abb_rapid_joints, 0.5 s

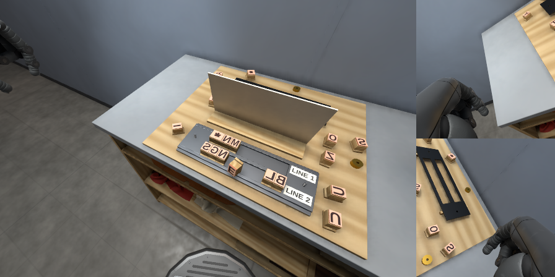R joints 147 84 -94 109 99 -94 18, 398 -401 1105, -1 0 -100, 98 18 -1, 25, tips 15 19 124, 15 75 125, 7 43 74, -10 40 66, -21 39 60. L joints 149 84 -96 110 100 -94 19, 396 399 1104, -1 0 -100, -98 17 1, 25, tips 15 -19 124, 15 -75 125, 6 -43 74, -10 -40 66, -21 -39 59. Torso joints 193. Base. Head 7 42. Camera 154 12 1270, 62 9 -78, 12 -99 -2
T_ROB_R: MoveAbsJ [147.4,83.9,-94.4,109.2,99.3,-94.4,17.7], vmax, fine, tool0;
T_ROB_R: g_MoveTo 25.4;
T_ROB_R: Set_thumb [15.2,18.7,124.1];
T_ROB_R: Set_index [15.4,75.0,124.9];
T_ROB_R: Set_middle [6.6,43.3,74.0];
T_ROB_R: Set_ring [-9.7,40.5,66.3];
T_ROB_R: Set_little [-21.5,39.0,59.7];
T_ROB_L: MoveAbsJ [149.1,83.7,-96.1,110.1,99.6,-94.3,19.1], vmax, fine, tool0;
T_ROB_L: g_MoveTo 24.9;
T_ROB_L: Set_thumb [15.4,-19.3,124.3];
T_ROB_L: Set_index [15.3,-75.2,124.9];
T_ROB_L: Set_middle [6.1,-43.2,74.1];
T_ROB_L: Set_ring [-9.8,-40.3,66.1];
T_ROB_L: Set_little [-21.1,-39.3,59.4];
Set_torso [192.8];
Set_base [0.0,0.0,0.0];
Set_head [6.9,42.3];

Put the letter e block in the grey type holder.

T_ROB_R: MoveAbsJ [147.2,83.7,-94.6,109.1,99.2,-94.0,17.8], vmax, fine, tool0;
T_ROB_R: g_MoveTo 25.5;
T_ROB_R: Set_thumb [15.3,19.5,124.1];
T_ROB_R: Set_index [15.5,75.0,124.9];
T_ROB_R: Set_middle [6.6,43.3,74.1];
T_ROB_R: Set_ring [-9.8,40.5,65.9];
T_ROB_R: Set_little [-21.4,39.0,59.6];
T_ROB_L: MoveAbsJ [148.8,83.5,-96.3,109.8,99.4,-94.0,18.9], vmax, fine, tool0;
T_ROB_L: g_MoveTo 25.1;
T_ROB_L: Set_thumb [15.7,-19.5,124.3];
T_ROB_L: Set_index [15.3,-75.1,124.9];
T_ROB_L: Set_middle [6.1,-43.0,74.3];
T_ROB_L: Set_ring [-9.9,-40.5,66.1];
T_ROB_L: Set_little [-20.9,-39.5,59.1];
Set_base [-61.9,-10.8,-11.0];
